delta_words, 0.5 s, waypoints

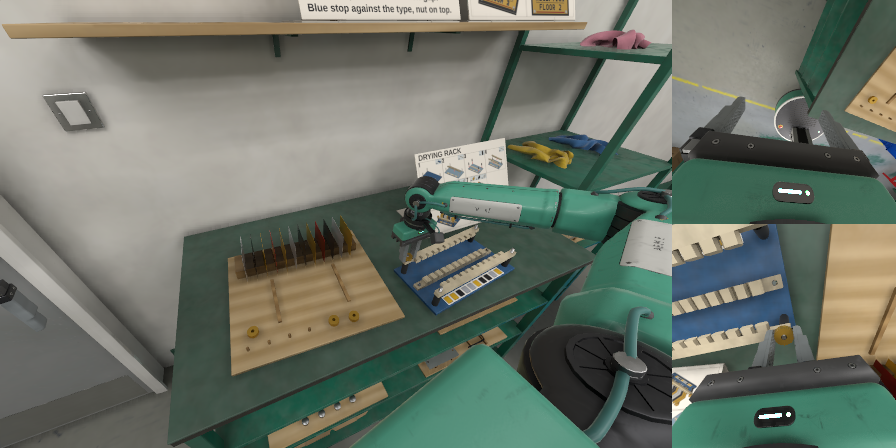R 211 541 536, 0 100 0, -90 0 -44, 27. L -508 362 186, 0 100 0, 85 0 53, 110. Base. Head -32 38. Camera 626, 0 62 78, 100 0 0

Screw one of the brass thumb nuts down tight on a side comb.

R right 0 tipnear 1 cw 60 close 12 L right 0 tipaway 0 B500500500
